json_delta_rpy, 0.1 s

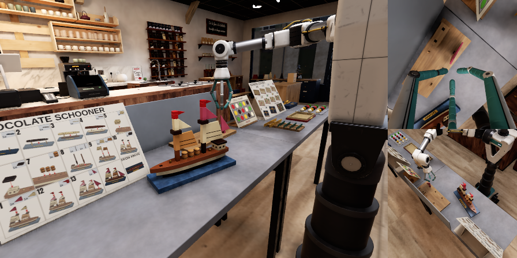R 593 -320 180, -1 -1 -100, -99 -11 1, 28, tips 0 -20 199, 17 10 199, -18 10 199. Base. Camera -13 535 386, 66 -69 -30, -73 -68 -3

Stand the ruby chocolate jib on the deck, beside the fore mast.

{"arm": {"position": {"x": 2.4, "y": -8.7, "z": -7.1}, "rotation": {"roll": 0.3, "pitch": -0.2, "yaw": -1.2}}}
